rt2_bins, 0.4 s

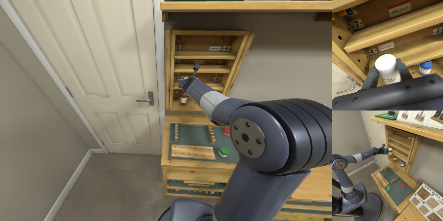R 665 214 1254, 92 16 -36, 17 -99 1, 44. Base. Camera 23 176 1563, 73 20 -65, 26 -97 0

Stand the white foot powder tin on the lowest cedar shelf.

0 160 133 127 128 128 128 176 128 128 128
